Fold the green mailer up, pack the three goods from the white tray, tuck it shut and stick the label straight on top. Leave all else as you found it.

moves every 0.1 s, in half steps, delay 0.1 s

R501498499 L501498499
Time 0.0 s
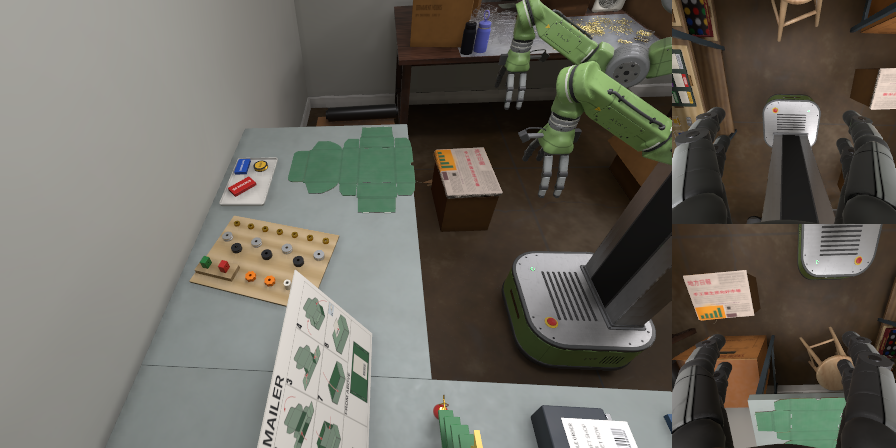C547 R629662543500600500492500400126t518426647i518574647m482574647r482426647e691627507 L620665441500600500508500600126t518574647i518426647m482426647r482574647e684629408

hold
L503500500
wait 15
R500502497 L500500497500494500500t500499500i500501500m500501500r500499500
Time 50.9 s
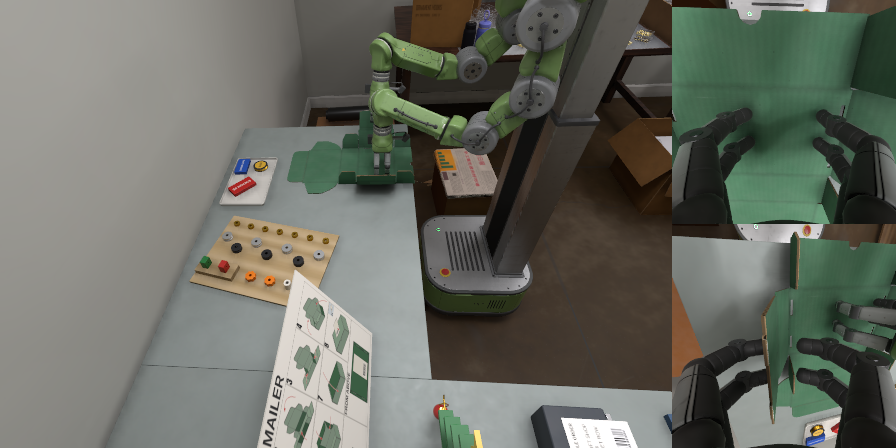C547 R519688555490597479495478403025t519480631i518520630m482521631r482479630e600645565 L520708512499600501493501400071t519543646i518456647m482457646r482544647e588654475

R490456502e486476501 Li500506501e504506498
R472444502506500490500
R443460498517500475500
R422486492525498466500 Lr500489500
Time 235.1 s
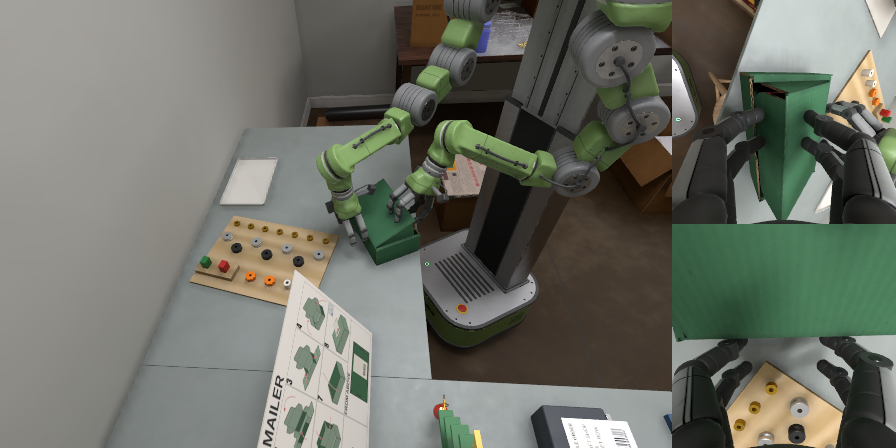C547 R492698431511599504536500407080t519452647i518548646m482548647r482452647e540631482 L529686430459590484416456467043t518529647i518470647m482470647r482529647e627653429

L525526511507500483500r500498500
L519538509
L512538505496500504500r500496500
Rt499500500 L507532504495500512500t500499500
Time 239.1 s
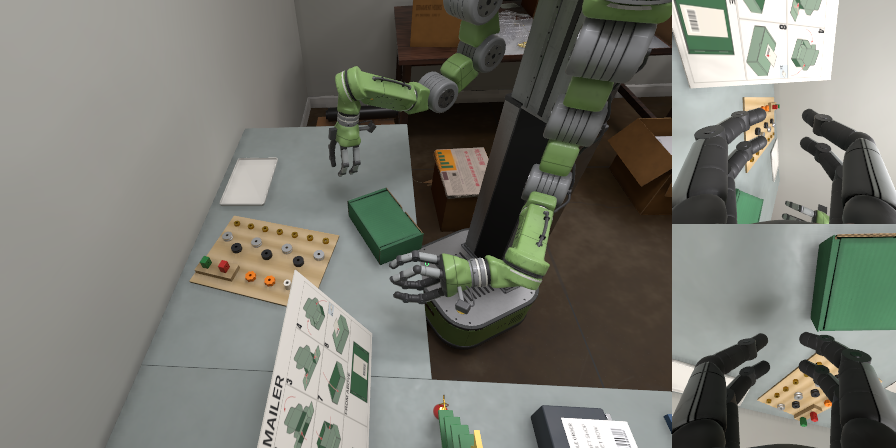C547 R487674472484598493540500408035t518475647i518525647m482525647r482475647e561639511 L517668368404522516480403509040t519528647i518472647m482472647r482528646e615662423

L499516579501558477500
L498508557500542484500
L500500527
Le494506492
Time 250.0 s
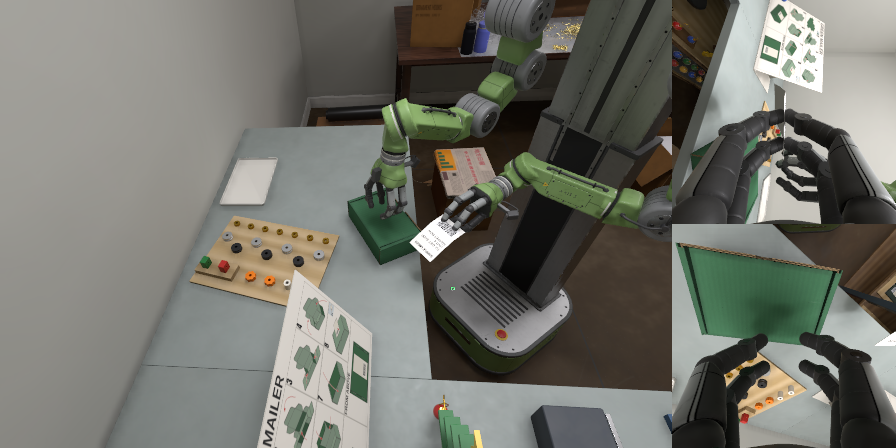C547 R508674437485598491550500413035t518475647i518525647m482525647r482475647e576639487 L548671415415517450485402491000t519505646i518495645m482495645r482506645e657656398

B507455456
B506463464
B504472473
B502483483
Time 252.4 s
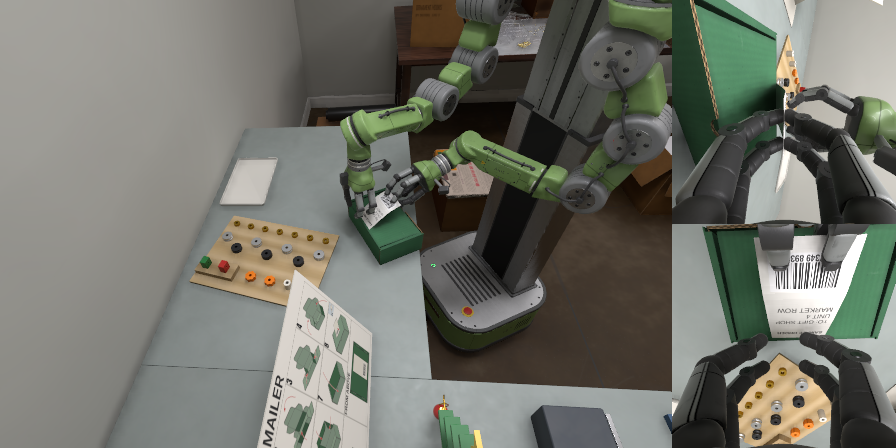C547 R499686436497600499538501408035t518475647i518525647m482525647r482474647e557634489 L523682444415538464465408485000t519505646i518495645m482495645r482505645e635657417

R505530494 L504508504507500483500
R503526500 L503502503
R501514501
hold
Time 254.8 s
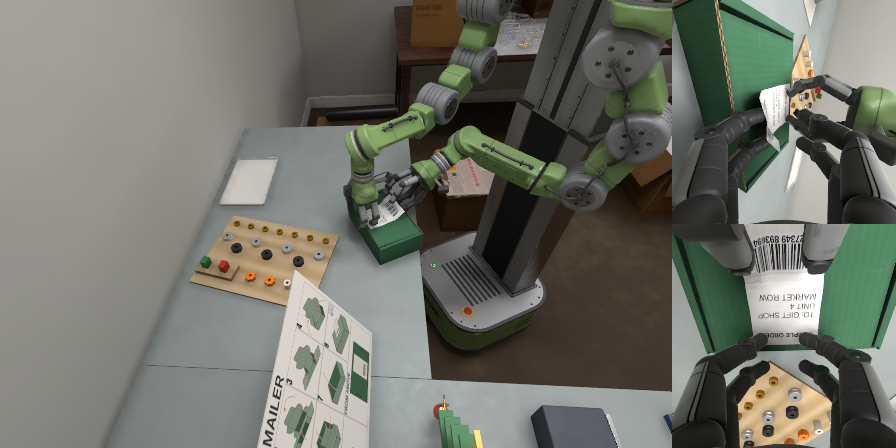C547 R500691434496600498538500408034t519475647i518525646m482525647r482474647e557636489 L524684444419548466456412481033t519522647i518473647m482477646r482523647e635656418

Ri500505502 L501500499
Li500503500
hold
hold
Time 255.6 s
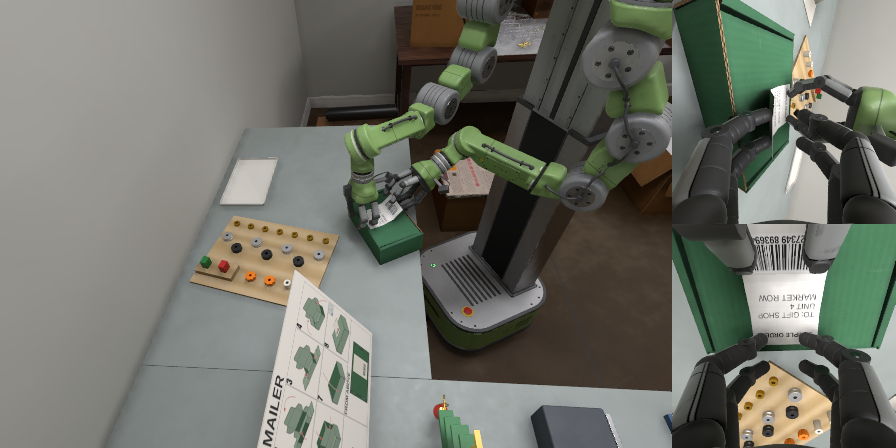C547 R500691434497600498538500408034t518475647i518525646m482525647r482474647e557636489 L525684445419548466456412481028t519522647i518478647m482477646r482523647e635656416

L541484517
L547482520i500499500
L557476524499500501500
Ri500507502 L562472512498494506500
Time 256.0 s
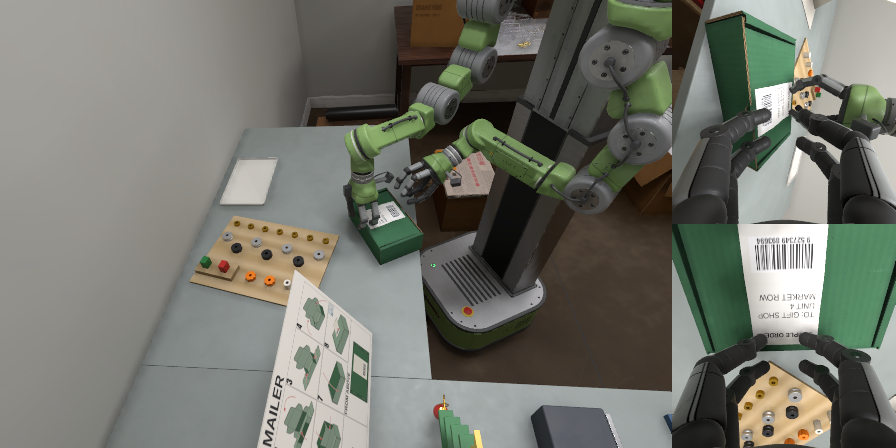C547 R500691434497600498538500408035t518474646i518525646m482525647r482474647e557636489 L535680449419548466456412481029t519522647i518477647m482477646r482523647e636654411

L562472488496484507500
R510496506t501499501 L553478461496474504500
R522472511 L542486444496468504500
R542462519t501500500 L534490434496466504500
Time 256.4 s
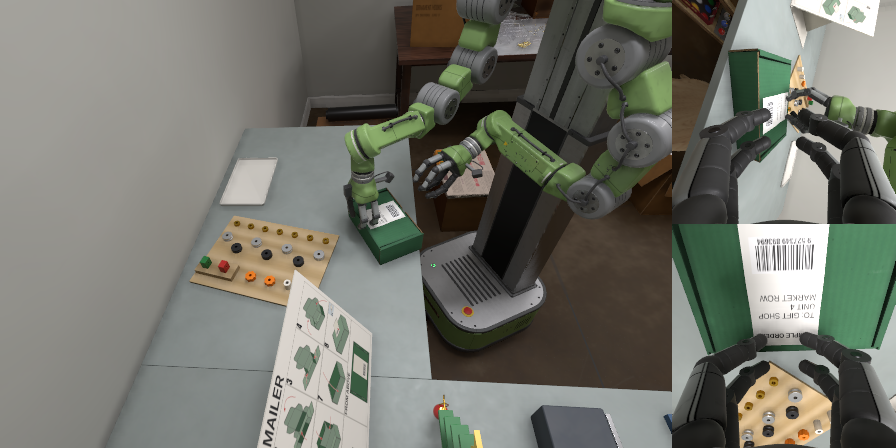C547 R501690435497600499538500408040t518474647i518529648m482525647r482474647e559635490 L547675444422544455462410478030t519523647i518477647m482477646r482523647e636652406

R567474527i500497499 L534490431496466504500
R578492532i500495499e552518541 L528490447497472503500
R576502532t500501500 L515496474499484501500
R557514526i500497499 L504500493499494501500
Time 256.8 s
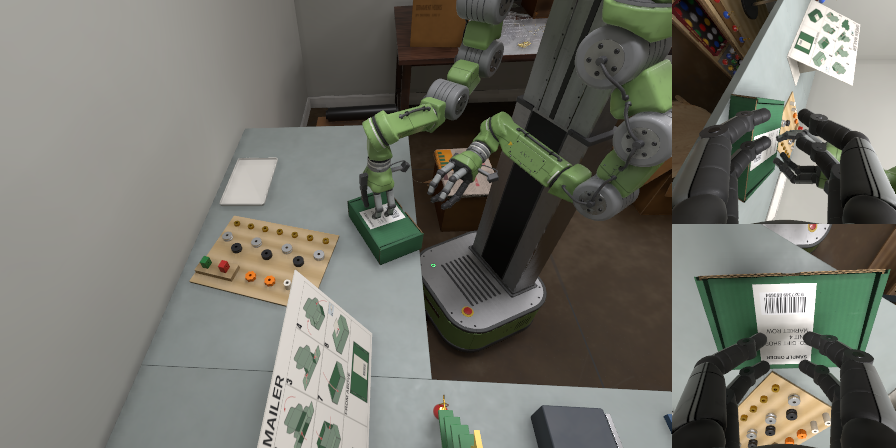C547 R515686440496600498538500408038t519474647i518528648m482525647r482474647e569638499 L553673431432541439469409472030t519523647i518477647m482477646r482523647e638651405

R528524514i500498499 L499500499
R509532505
R503532503
R503524500
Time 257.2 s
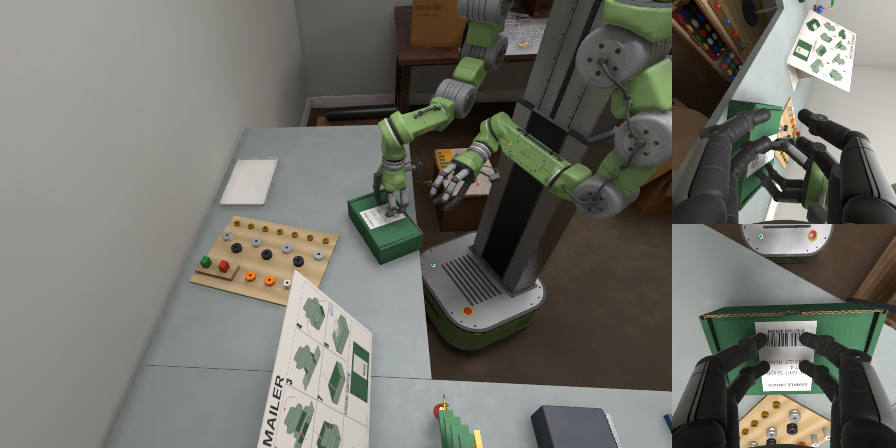C547 R520691443496600499538500408035t519475647i518525647m482525647r482474647e572641501 L553673430433541438470409472030t519523647i518477647m482477646r482523647e638651405

hold
hold
Rt499500500
Ri500501501r500501500
Rm500501500
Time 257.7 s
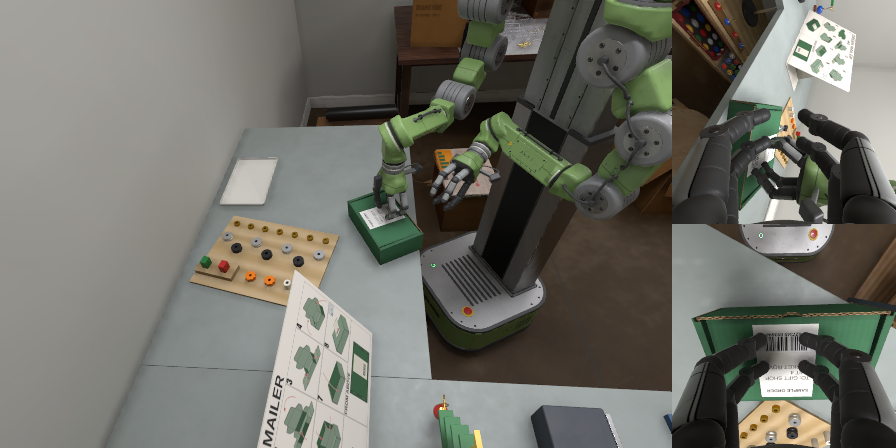C547 R520692443496600499538500408034t518474647i518525646m482525646r482474647e572641501 L553673431433541438470409472030t519523647i518477647m482477646r482523647e638651405

R503506503t500497500i500505501m500505500r500498500 Lt500503500i500497500m500498500r500503500
R502478504t500494500i500508501m500508500r500495500 Lt500508500i500492500m500493500r500508500
R502444510t500494500i500509501m500508500r500494500 Li500493500m500493500
R496424529497500503500t500497500i500504500m500503500r500496500
R493426553498500506500i500500499r500499500
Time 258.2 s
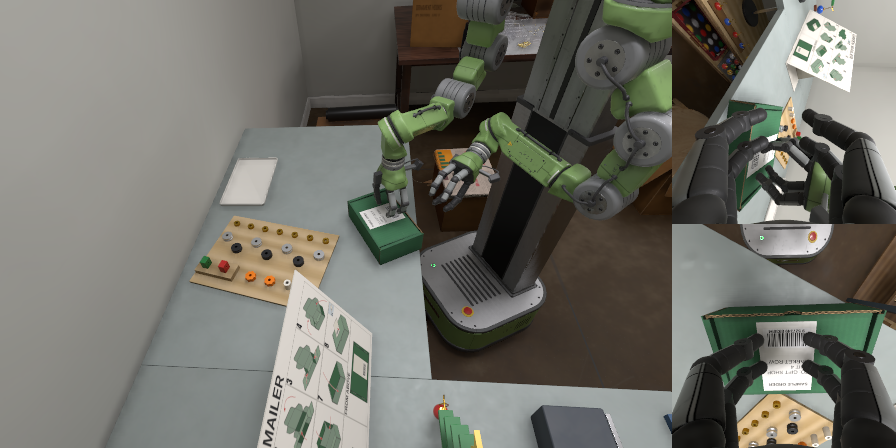C547 R520684444496600498538500408047t518469647i518532647m482532646r482470647e573637503 L553673430433541438470409472043t519530647i518471647m482471646r482529647e638651405

R490438571498500506500t500501500
R486446582498500509500i500499500m500499500
R484450587498500509500
R484450587498500509500
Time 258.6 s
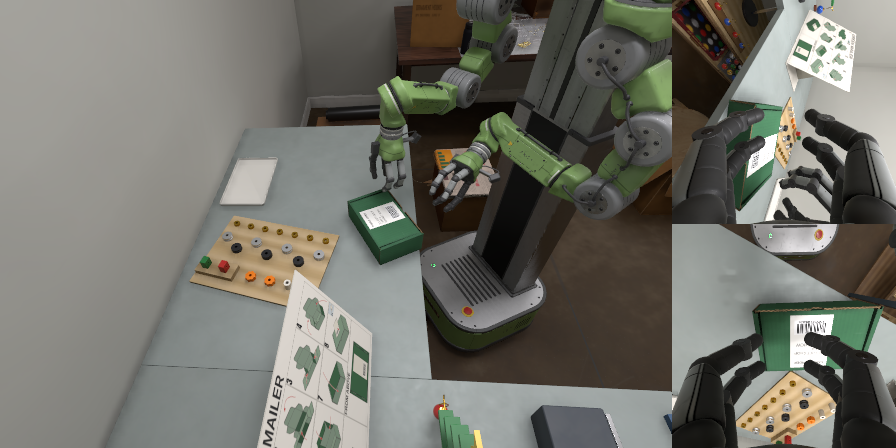C547 R517671459490599495538500408045t518469647i518531646m482531646r482469647e579634511 L553673430433541438470409472045t519530647i518470647m482470646r482531647e638651405

R482452586498500509500e526494528 L501500501
R485454580498500509500e523496523
R492472551e513496512
Re504496504
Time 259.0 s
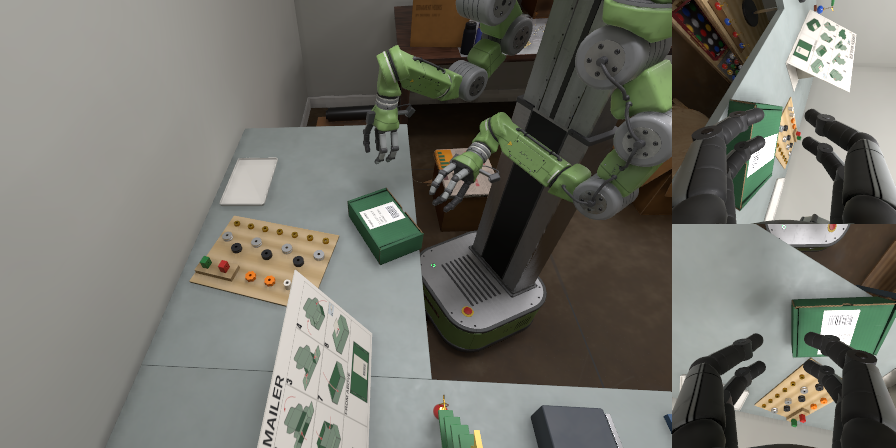C547 R514661476484598493538499408045t518469647i518531647m482531646r482469647e583633516 L553673431433541438470409472045t519530647i518470647m482470646r482531647e638651405

hold
R500500500
hold
hold
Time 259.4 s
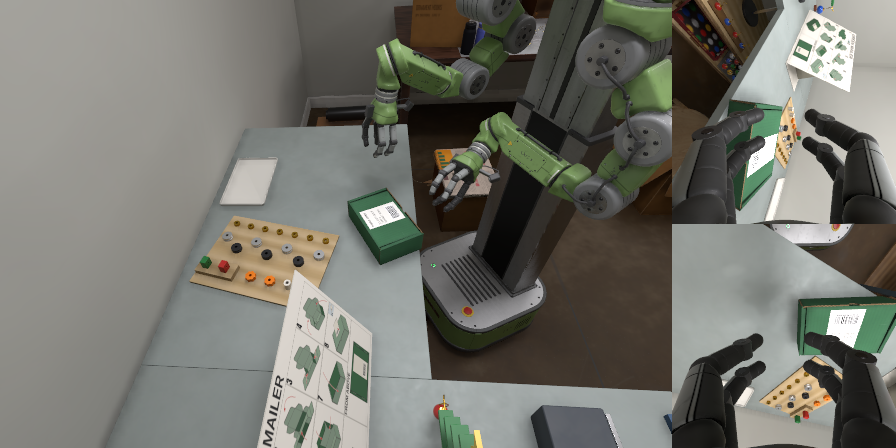C547 R513661477484598493538500408045t518470647i518531647m482531646r482469647e583633516 L553673431433541438470409472045t519530647i518470647m482470646r482531647e638651405

hold
hold
hold
hold
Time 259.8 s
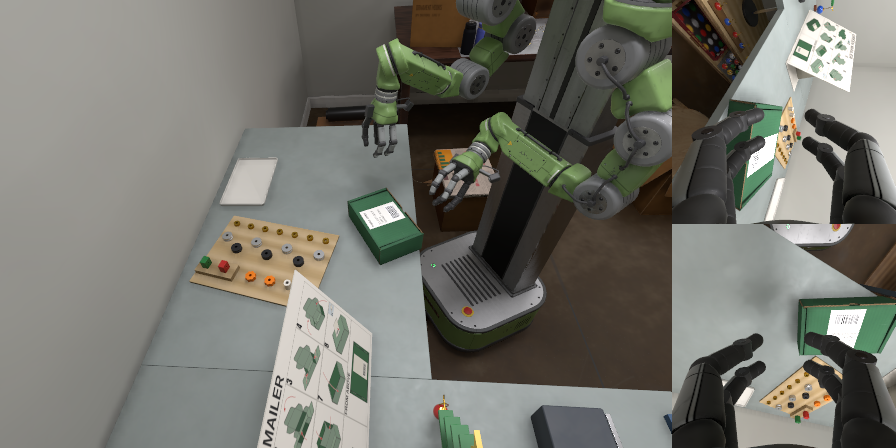C547 R513661477484599493538500408045t518470647i518531647m482531646r482469647e583633516 L553673431433541438470409472045t519530647i518470647m482470646r482531647e638651405

hold
hold
hold
hold
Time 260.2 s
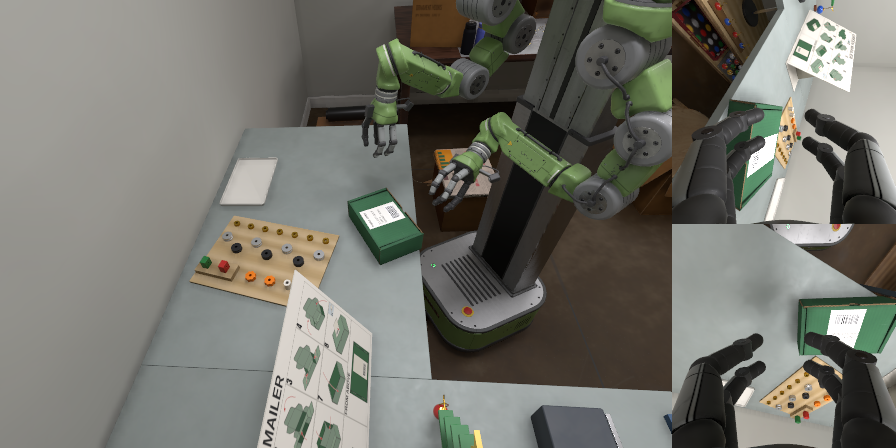C547 R513661477484599493538500408045t518470647i518531647m482531646r482469647e583633516 L553673431433541438470409472045t519530647i518470647m482470646r482531647e638651405

done
